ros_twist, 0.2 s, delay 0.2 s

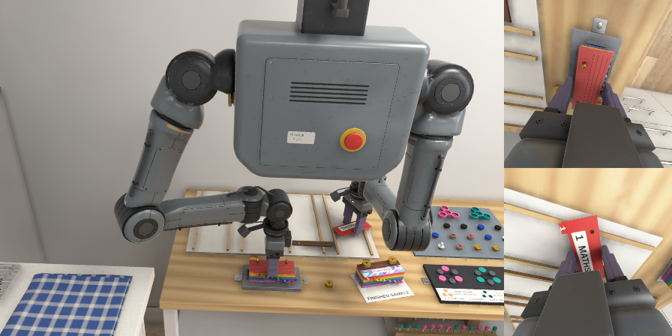R 370 -235 795, 2 1 -100, -89 -45 -2, 49. L 138 49 820, 1 0 -100, -100 -1 -1, 57. Base. Camera -809 143 1692, 86 -2 -51, 0 -100 5

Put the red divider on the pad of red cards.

right_twist: {linear: {x: -0.047, y: 0.059, z: 0.103}, angular: {x: -0.02, y: 0.01, z: 0.55}}
right_gripper: {position: 0.043}
left_twist: {linear: {x: 0.000, y: -0.001, z: 0.018}, angular: {x: 0.00, y: 0.00, z: 0.00}}
left_gripper: {position: 0.062}
cmd_vel: {linear: {x: 0.000, y: 0.000}, angular: {z: 0.00}}
